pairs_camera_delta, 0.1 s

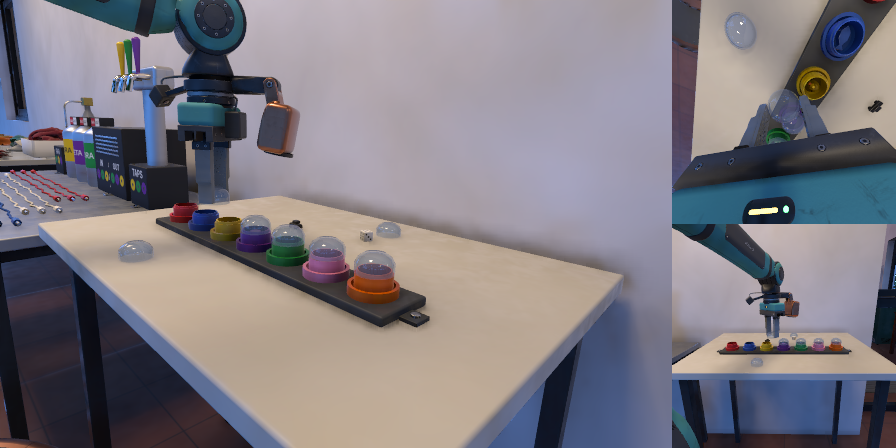R -176 -46 589, -4 97 23, 10 -22 97, 43. Camera 191, 4 -97 -23

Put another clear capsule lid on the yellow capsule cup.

position x=+7 y=-2 z=+48 rotation rx=+0.4 ry=+0.0 rz=+0.1 grip=-2
